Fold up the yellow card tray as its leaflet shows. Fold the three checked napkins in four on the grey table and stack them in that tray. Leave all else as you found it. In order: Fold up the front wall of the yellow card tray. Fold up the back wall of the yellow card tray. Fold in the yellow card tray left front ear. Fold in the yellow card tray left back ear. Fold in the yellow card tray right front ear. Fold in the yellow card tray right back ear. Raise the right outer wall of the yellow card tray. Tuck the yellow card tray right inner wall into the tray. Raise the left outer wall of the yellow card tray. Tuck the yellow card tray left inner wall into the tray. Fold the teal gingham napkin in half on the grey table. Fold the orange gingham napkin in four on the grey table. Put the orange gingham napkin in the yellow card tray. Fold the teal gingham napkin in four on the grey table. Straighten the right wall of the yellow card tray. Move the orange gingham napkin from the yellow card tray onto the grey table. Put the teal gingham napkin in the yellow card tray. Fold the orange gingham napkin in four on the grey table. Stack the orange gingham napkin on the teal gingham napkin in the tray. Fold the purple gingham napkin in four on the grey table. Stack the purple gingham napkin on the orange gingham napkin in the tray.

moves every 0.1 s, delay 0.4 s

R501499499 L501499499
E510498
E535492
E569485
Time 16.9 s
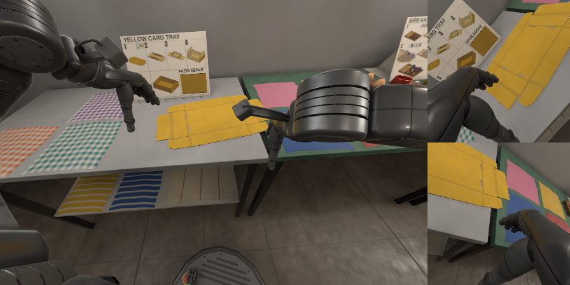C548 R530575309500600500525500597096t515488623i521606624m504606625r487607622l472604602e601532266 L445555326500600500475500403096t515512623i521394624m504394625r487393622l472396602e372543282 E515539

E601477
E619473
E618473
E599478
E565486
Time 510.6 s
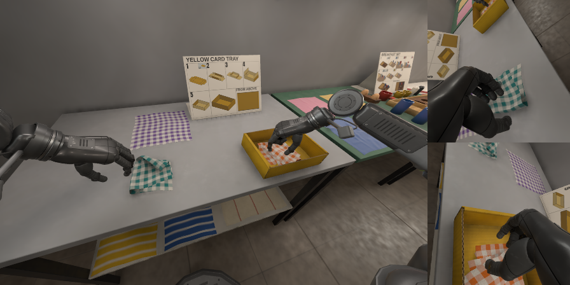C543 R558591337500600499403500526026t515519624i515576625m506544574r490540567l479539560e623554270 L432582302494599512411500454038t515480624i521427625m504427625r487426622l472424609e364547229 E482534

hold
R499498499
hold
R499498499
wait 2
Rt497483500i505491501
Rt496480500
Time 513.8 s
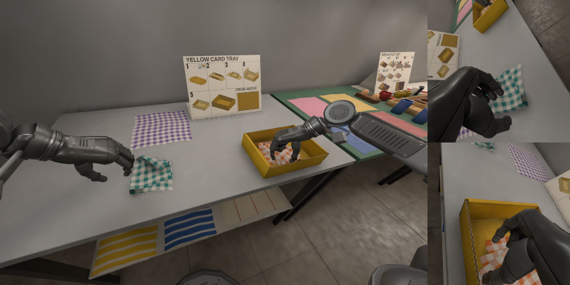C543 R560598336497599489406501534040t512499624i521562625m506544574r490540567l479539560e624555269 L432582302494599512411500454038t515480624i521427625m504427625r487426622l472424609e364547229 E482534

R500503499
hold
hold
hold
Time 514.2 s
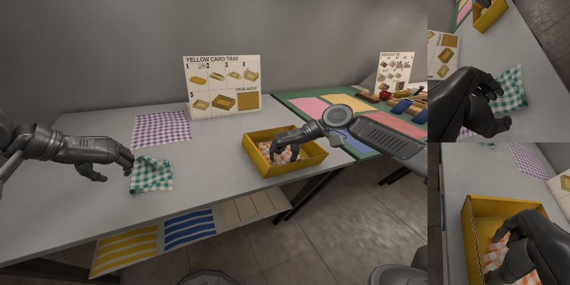C543 R560601336498599490406501534040t512499624i521562625m506544574r490540567l479539560e624554268 L432582302494599512411500454038t515480624i521427625m504427625r487426622l472424609e364547229 E482534

R500499499
R500503499
R500506498
R499506498
R499503499
hold
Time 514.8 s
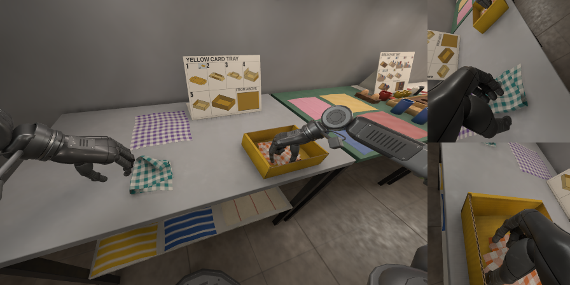C543 R560602335498599490406501534040t512499624i521562625m506544574r490540567l479539560e624555268 L432582302494599512411500454038t515480624i521427625m504427625r487426622l472424609e364547229 E482534

hold
hold
Rt501508500
Rt504523500
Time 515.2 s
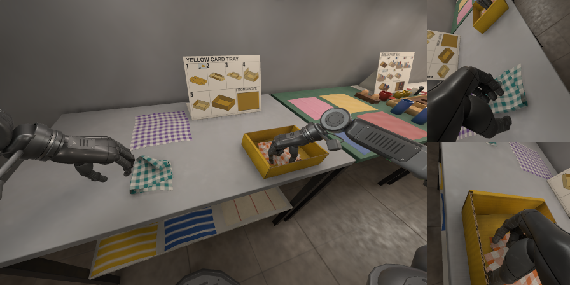C543 R560604336497599490406501535039t512498624i521561625m506544574r490540567l479539560e624555268 L432583302494599512411500454038t515480624i521427625m504427625r487426622l472424609e364547229 E482534

hold
hold
Rt503519498
Rt503521496
Rt503521496
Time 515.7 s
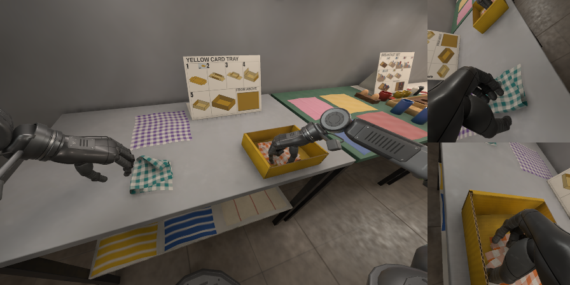C543 R560604336497599490406501535033t513505625i521561625m506544574r490540567l479539560e624555268 L432583302494599512411500454038t515480624i521427625m504427625r487426622l472424609e364547229 E482534

Rt499500500
Rt498489503
Rt498486503
Rt499491501
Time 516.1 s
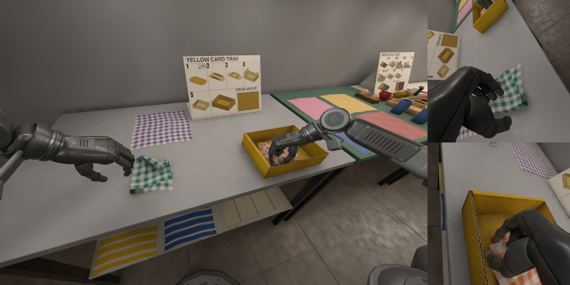C543 R560604336497599490406501535006t517532622i521561625m506544574r490540567l479539560e624555269 L432583302494599512411500454038t515480624i521427625m504427625r487426622l472424609e364547229 E482534

Rt498490501
Rt498486501
Rt497485500
Rt497486500
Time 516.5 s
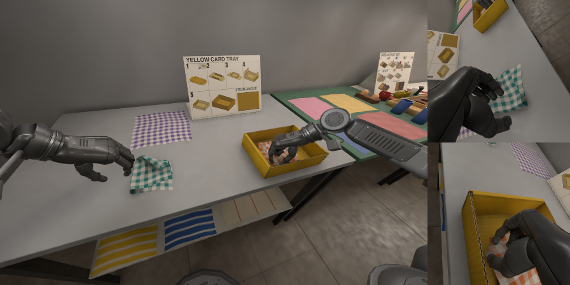C543 R560604336497599490406501535010t516528624i521561625m506544574r490540567l479539560e624555268 L432582302494599512411500454038t515480624i521427625m504427625r487426622l472424609e364547229 E482534

hold
Rt500503500
Rt502509500
Rt503517500
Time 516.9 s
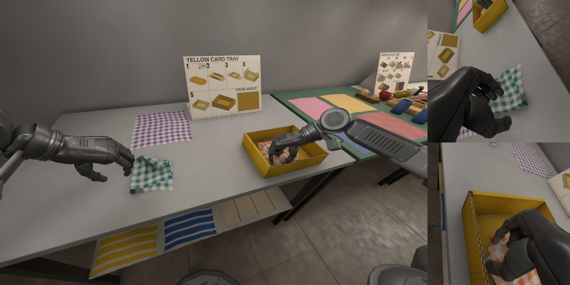C543 R560603336498599490406501535020t515518624i521561625m506544574r490540567l479539560e624555269 L432583302494599512411500454038t515480624i521427625m504427625r487426622l472424609e364547229 E482534

Rt503520500
Rt502519500
Rt501519499
Rt501521497
